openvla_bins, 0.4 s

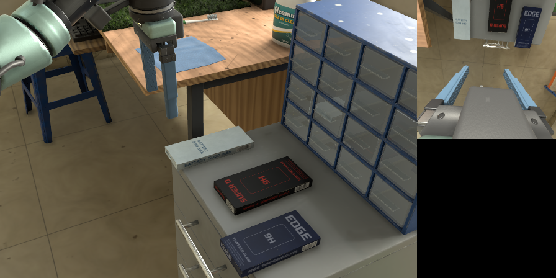R -77 -69 696, 3 79 61, 44 54 -72, 80. Camera 601, 0 -81 -59

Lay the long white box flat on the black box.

158 100 195 142 142 109 255
